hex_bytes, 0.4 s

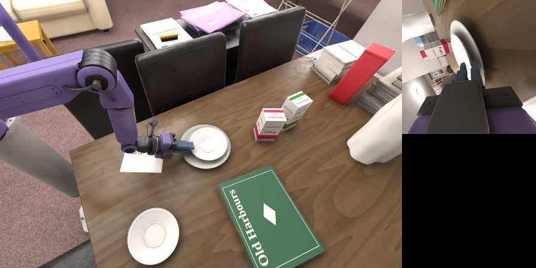R -23 616 357, 86 46 23, -45 89 -12, 13. Camera 1410, 3 83 56, 100 -3 0

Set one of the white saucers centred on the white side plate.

7FA80B7FA7178037FBDD1
